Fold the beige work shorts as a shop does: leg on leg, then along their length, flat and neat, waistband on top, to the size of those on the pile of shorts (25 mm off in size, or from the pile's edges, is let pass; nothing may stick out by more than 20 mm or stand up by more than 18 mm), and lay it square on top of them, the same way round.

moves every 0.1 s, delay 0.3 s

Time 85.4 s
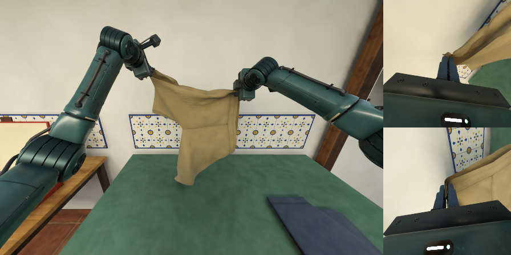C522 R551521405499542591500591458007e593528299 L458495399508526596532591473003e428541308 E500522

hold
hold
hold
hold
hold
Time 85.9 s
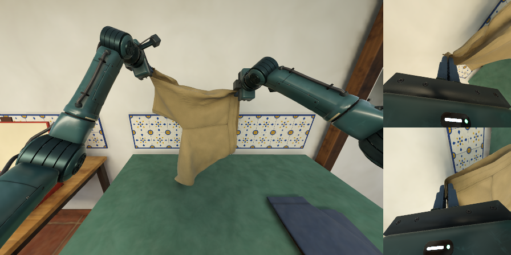C522 R551521405499542591500591458007e593528299 L458495399508526596532591473003e428541308 E500522

hold
hold
hold
hold
hold
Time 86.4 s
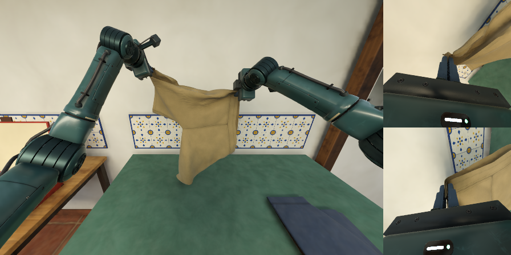C522 R551521405499542591500591458007e593528299 L458495399508526596532591473003e428541308 E500522

hold
hold
hold
hold
hold
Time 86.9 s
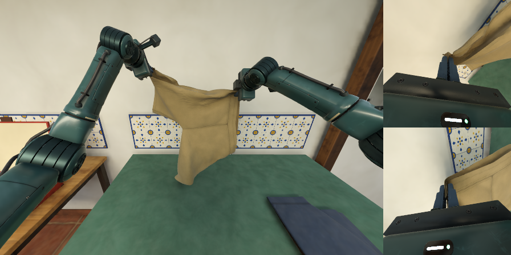C522 R551521405499542591500591458007e593528299 L458495399508526596532591473003e428541308 E500522

hold
hold
hold
hold
hold
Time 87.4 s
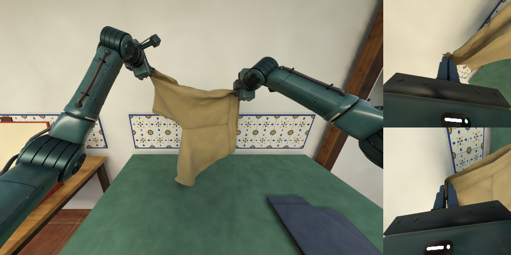C522 R551521405499542591500591458007e593528299 L458495399508526596532591473003e428541308 E500522

hold
hold
hold
hold
hold
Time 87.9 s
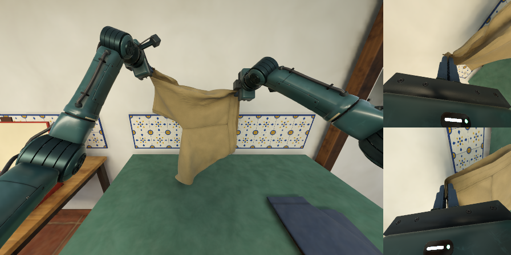C522 R551521405499542591500591458007e593528299 L458495399508526596532591473003e428541308 E500522

hold
hold
hold
hold
hold
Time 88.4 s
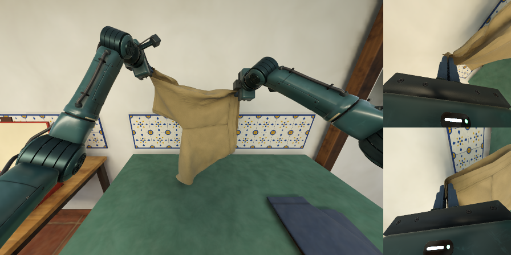C522 R551521405499542591500591458007e593528299 L458495399508526596532591473003e428541308 E500522

hold
hold
hold
hold
hold
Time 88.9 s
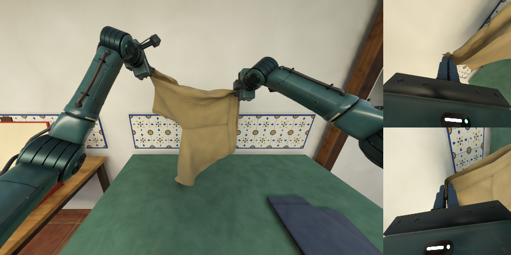C522 R551521405499542591500591458007e593528299 L458495399508526596532591473003e428541308 E500522

hold
hold
hold
hold
hold
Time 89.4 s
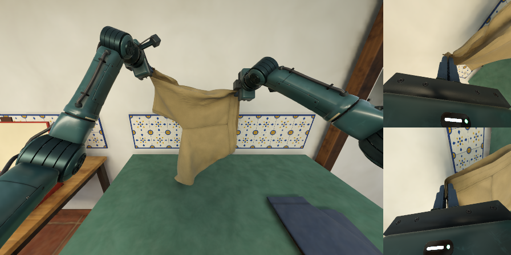C522 R551521405499542591500591458007e593528299 L458495399508526596532591473003e428541308 E500522

hold
hold
hold
hold
hold
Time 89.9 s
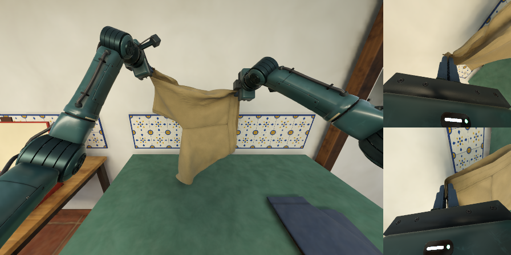C522 R551521405499542591500591458007e593528299 L458495399508526596532591473003e428541308 E500522

hold
hold
hold
hold
hold
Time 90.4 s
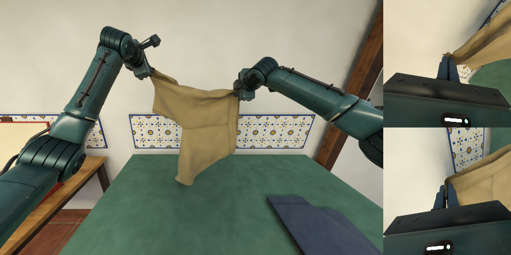C522 R551521405499542591500591458007e593528299 L458495399508526596532591473003e428541308 E500522

hold
hold
hold
hold
hold
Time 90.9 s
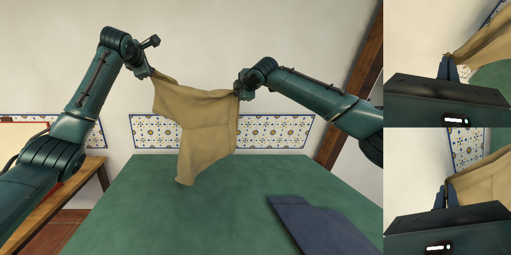C522 R551521405499542591500591458007e593528299 L458495399508526596532591473003e428541308 E500522

hold
hold
hold
hold
hold
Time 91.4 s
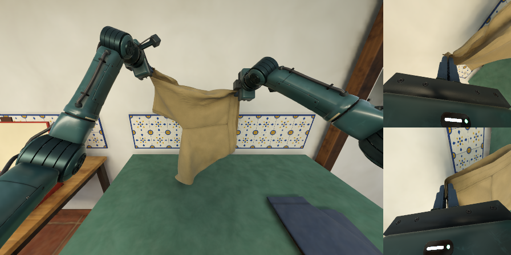C522 R551521405499542591500591458007e593528299 L458495399508526596532591473003e428541308 E500522

hold
hold
hold
hold
hold
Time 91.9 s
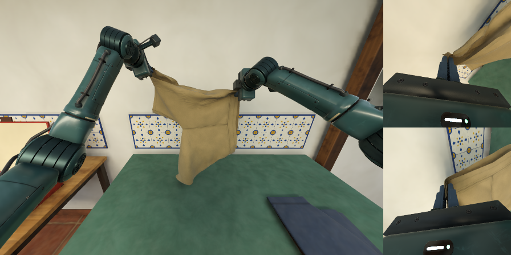C522 R551521405499542591500591458007e593528299 L458495399508526596532591473003e428541308 E500522

hold
hold
hold
hold
hold
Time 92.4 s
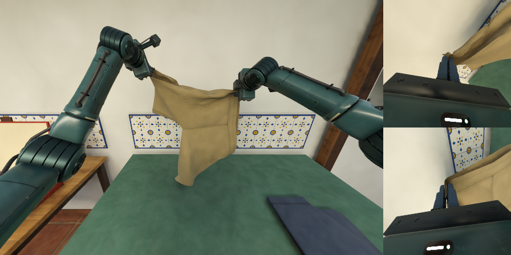C522 R551521405499542591500591458007e593528299 L458495399508526596532591473003e428541308 E500522

R501497499501500498500 L500502499500499499500
R501494499501499497500 L499504499500499498500
R501491499501499496500 L499508500500499496500
R500489499502498495500 L498511500500499495500e495509500
R500488498502498494500 L498513500500499495500e494509500
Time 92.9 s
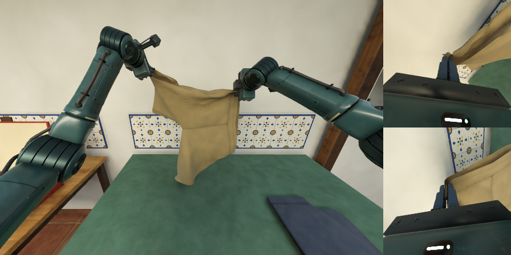C522 R552521404499542591502591458007e593528299 L458495399507526596533591473003e428542308 E500522

R501488498502498494500 L498512499500499495500
R501488498502498495500 L499513499500498495500
R501487499502498495500 L499512499500498495500
R501487498502498494500 L499512500499499494500
R501488498502498494495 L498512500499499494500
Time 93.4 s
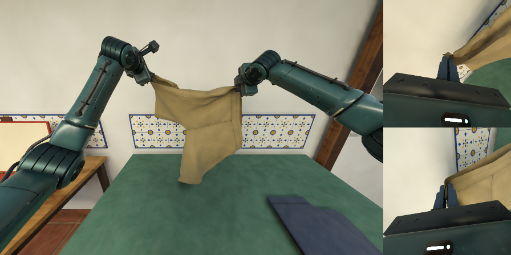C522 R552515404500539592512591461007e592525298 L458501399508526596541587474003e426547308 E500522

R501488498503498494500 L499513499500498495500
R502487499503498494500 L499512499500498495500
R502487499502498495500 L498512500500499495500
R501487498502498495500 L498512500500499495500
R500488498502498494500 L498513500499498495500
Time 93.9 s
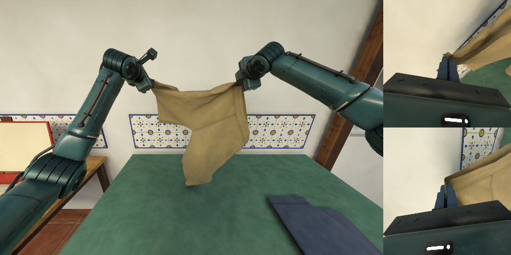C522 R552509403500536593523591465004e592523297 L457508399507526596550583474002e425554308 E500522

R501488498502498494500 L499512499499498495500
R501488498502498494500 L499512499500498495500
R501488498502498495500e500492497 L499512499500499495500
R500491499502499496500 L499509500500499496500
R500493499502499497500 L499506500500499497500
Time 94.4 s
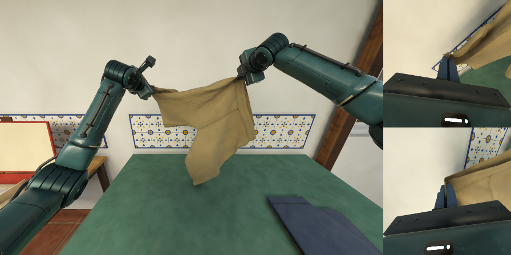C522 R553502403500533594533589469003e591520297 L456514399507526596558577475002e425560307 E500522

hold
hold
hold
hold
hold
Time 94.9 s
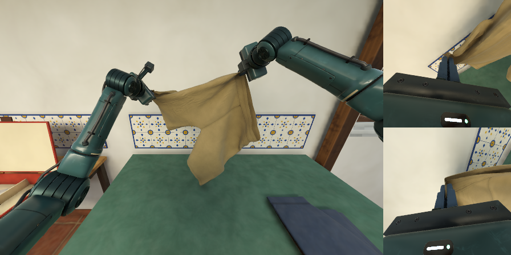C522 R553499402499531595538588472003e591518296 L456518399507526596563574476002e425563306 E500522

hold
hold
hold
hold
hold
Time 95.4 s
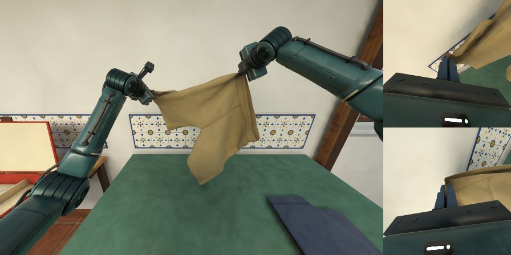C522 R553499402499531595538588472003e591518296 L456518399507526596563574476002e425563306 E500522

hold
hold
hold
hold
hold
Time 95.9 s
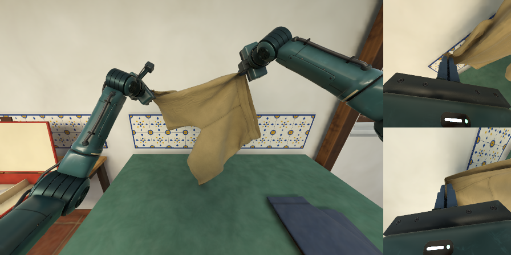C522 R553499402499531595538588472003e591518296 L456518399507526596563574476002e425563306 E500522

hold
hold
hold
hold
hold
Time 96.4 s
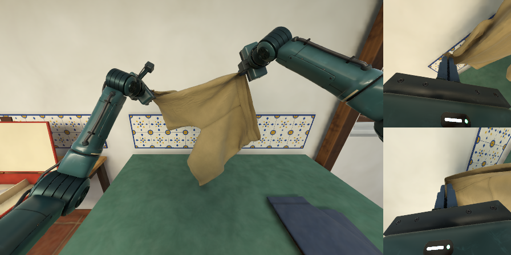C522 R553499402499531595538588472003e591518296 L456518399507526596563574476002e425563306 E500522

hold
hold
hold
hold
hold
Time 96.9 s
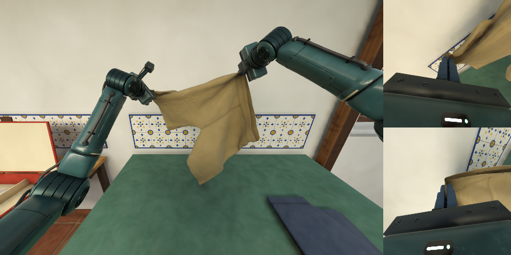C522 R553499402499531595538588472003e591518296 L456518399507526596563574476002e425563306 E500522

hold
hold
hold
hold
hold
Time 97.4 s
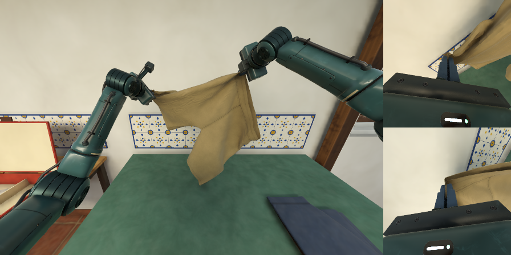C522 R553499402499531595538588472003e591518296 L456518399507526596563574476002e425563306 E500522

hold
hold
hold
hold
hold
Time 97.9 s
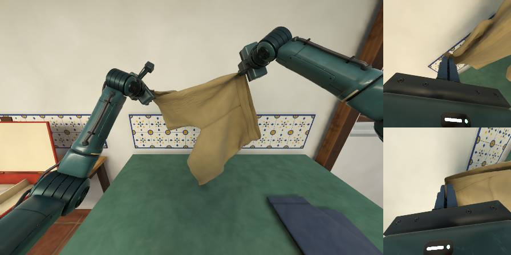C522 R553499402499531595538588472003e591518296 L456518399507526596563574476002e425563306 E500522

hold
hold
hold
hold
hold
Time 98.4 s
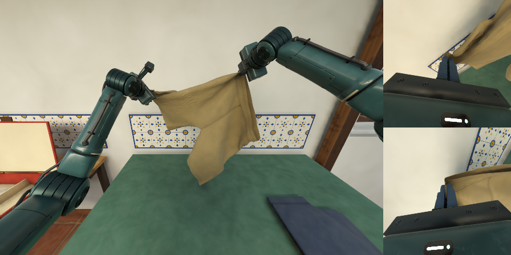C522 R553499402499531595538588472003e591518296 L456518399507526596563574476002e425563306 E500522

hold
B503505500
B509512500
B514520499
B519527499
